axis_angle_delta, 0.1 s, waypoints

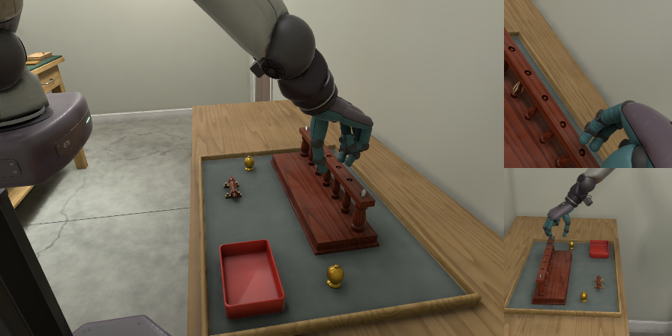R 609 -100 1003, 6 -2 -100, 92 40 5, 38, tips 15 20 124, 23 74 125, 6 74 125, -10 40 66, -21 39 60. Base. Camera 393 -567 1265, 13 87 -48, 99 -16 -2

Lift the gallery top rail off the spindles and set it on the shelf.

position: 2.8 8.8 1.2; rotation: 0.06 0.16 -0.99 19.2; gripper: 3.8; thumb: 0.0 0.1 0.0; index: 0.0 -0.1 0.0; middle: 0.0 0.0 0.0; ring: 0.0 0.0 -0.1; little: 0.1 0.1 0.0
base: 0.0 0.0 0.0
